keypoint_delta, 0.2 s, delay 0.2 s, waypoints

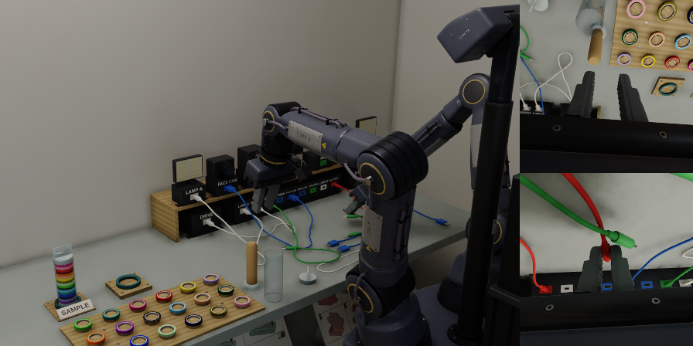R 277 745 1769, -44 78 45, -71 0 -70, 9. L 10 546 1321, -18 95 25, -80 0 -61, 25. Base. Camera 1593, 0 34 94, 100 0 0

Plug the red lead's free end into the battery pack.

R533465563493500494506500507 L502500500497499500497500500 B500500500
